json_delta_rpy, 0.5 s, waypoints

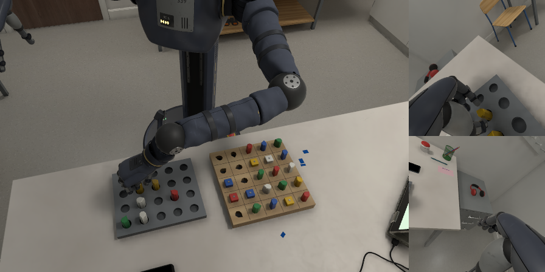R 475 -294 1062, 0 0 -100, 100 0 0, 96, tips 15 -12 123, 21 106 124, 4 106 125, -13 107 122, -28 104 102. L 597 54 796, 0 -1 -100, -46 89 -1, 14, tips 15 -26 124, 15 -67 126, 6 -44 74, -10 -40 66, -21 -39 59. Camera 944 346 1526, -60 -18 -78, -30 96 1

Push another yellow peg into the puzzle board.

{"right": {"position": {"x": -0.1, "y": 0.0, "z": 0.1}}, "left": {"position": {"x": 0.3, "y": 0.1, "z": -7.8}, "rotation": {"roll": 0.0, "pitch": -0.1, "yaw": 0.0}, "grip": 0.03, "thumb": {"thumb_x": 0.1, "thumb_y": -6.6, "thumb_z": 0.0}, "index": {"index_x": 0.6, "index_y": 10.4, "index_z": 0.1}, "middle": {"middle_x": -0.3, "middle_y": 0.0, "middle_z": 0.4}, "ring": {"ring_x": 0.0, "ring_y": 0.1, "ring_z": 0.0}, "little": {"little_x": 0.2, "little_y": 0.0, "little_z": 0.4}}}
